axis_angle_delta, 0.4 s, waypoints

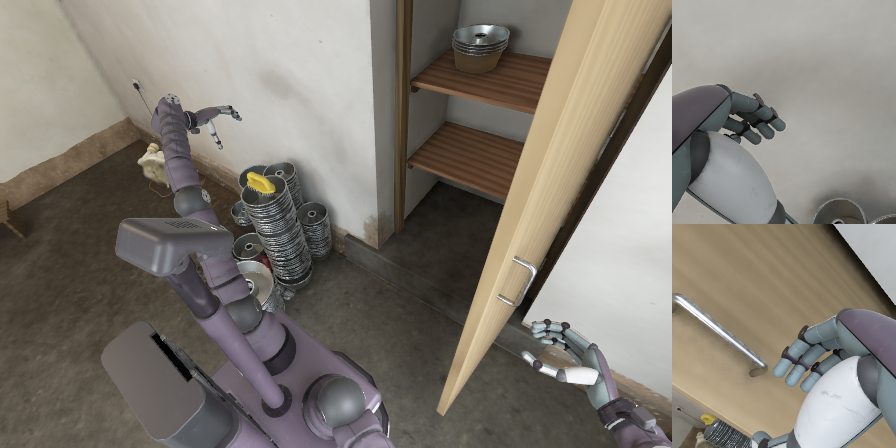R 368 -469 981, -8 99 -13, 100 8 1, 54, tips 15 8 139, 21 77 141, 4 77 141, -13 77 136, -28 80 121. L 494 730 986, 44 -5 -89, -90 -8 -44, 114, tips 15 24 137, 21 -109 141, 4 -109 140, -13 -110 136, -28 -111 118. Camera -75 -432 1710, 45 51 -73, 65 -75 -11

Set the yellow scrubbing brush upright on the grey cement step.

right position: 0.0 0.0 -10.1; gripper: 5.4; thumb: 0.0 0.0 0.0; index: 0.0 0.0 0.0; middle: 0.0 0.1 0.0; ring: 0.0 0.0 0.0; little: 0.0 0.0 0.0
left position: 0.0 0.0 -10.2; rotation: -0.84 0.54 -0.03 0.1
